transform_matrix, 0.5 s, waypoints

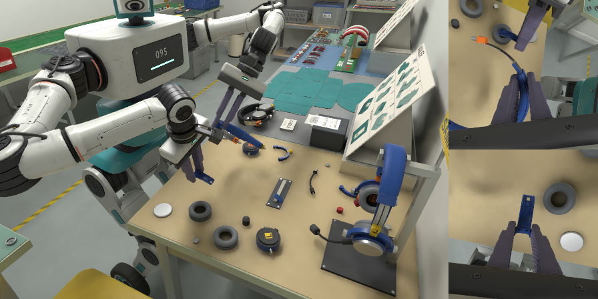R 352 -146 96, -12 32 -94, -8 -95 -31, 27. L 355 -31 177, -23 -54 -81, -82 -35 46, 15. Base. Camera 746 -636 592, -43 71 -56, 86 52 -1
right matrix: 0.989 -0.076 -0.125 0.352 -0.033 -0.948 0.316 -0.146 -0.142 -0.308 -0.941 0.096; gripper: 0.027
left matrix: 0.534 -0.815 -0.226 0.355 -0.764 -0.350 -0.543 -0.031 0.364 0.462 -0.809 0.177; gripper: 0.015
base: 0.000 0.000 0.000

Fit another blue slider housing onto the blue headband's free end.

right matrix: 0.971 -0.237 0.022 0.475 -0.164 -0.596 0.786 -0.092 -0.173 -0.767 -0.618 0.168; gripper: 0.000
left matrix: 0.533 -0.815 -0.226 0.355 -0.764 -0.350 -0.542 -0.031 0.363 0.462 -0.809 0.177; gripper: 0.000
